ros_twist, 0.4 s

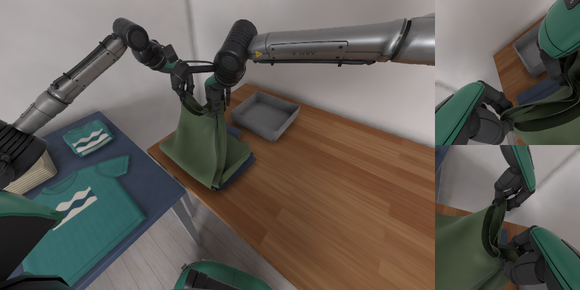R 517 157 988, -2 -2 -100, 80 60 -3, 0, tips 21 49 121, 22 65 127, 4 51 123, -13 53 122, -28 54 109. L 569 286 990, -3 2 -100, -94 35 3, 1, tips 13 -43 122, 24 -58 125, 5 -60 126, -13 -52 122, -28 -54 110. Base. Head 17 40. Camera 142 25 1277, 63 23 -74, 29 -96 -4

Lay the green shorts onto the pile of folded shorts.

right_twist: {linear: {x: 0.060, y: -0.029, z: -0.067}, angular: {x: -0.05, y: 0.07, z: 0.00}}
right_gripper: {position: 0.000}
right_thumb: {thumb_x: 0.000, thumb_y: 0.000, thumb_z: 0.000}
right_index: {index_x: 0.000, index_y: 0.000, index_z: 0.000}
right_middle: {middle_x: 0.000, middle_y: 0.000, middle_z: 0.000}
right_ring: {ring_x: 0.000, ring_y: 0.000, ring_z: 0.000}
right_little: {little_x: 0.000, little_y: 0.000, little_z: 0.000}
left_twist: {linear: {x: 0.060, y: -0.029, z: -0.067}, angular: {x: 0.04, y: 0.07, z: 0.00}}
left_gripper: {position: 0.000}
left_thumb: {thumb_x: 0.000, thumb_y: 0.000, thumb_z: 0.000}
left_index: {index_x: 0.000, index_y: 0.000, index_z: 0.000}
left_middle: {middle_x: 0.000, middle_y: 0.000, middle_z: 0.000}
left_ring: {ring_x: 0.000, ring_y: 0.000, ring_z: 0.000}
left_little: {little_x: 0.000, little_y: 0.000, little_z: 0.000}
cmd_vel: {linear: {x: 0.000, y: 0.000}, angular: {z: 0.000}}
head: {pan: 0.00, tilt: 0.00}
